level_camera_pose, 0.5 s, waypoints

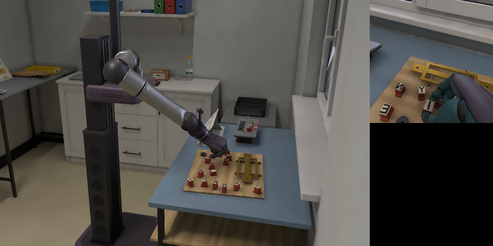R 155 695 1540, 11 88 45, 97 0 -23, 6, tips 15 33 124, 16 63 125, 7 45 63, -10 42 56, -22 41 51. Base. Camera 750, 0 34 94, 100 -1 0
R539674635511588545597500477006t500500500i500500500m500500500r500500500l500500500 B500500500

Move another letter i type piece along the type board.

R539674635511588545597500477016t500491500i500508500m500500503r500498502l500500502
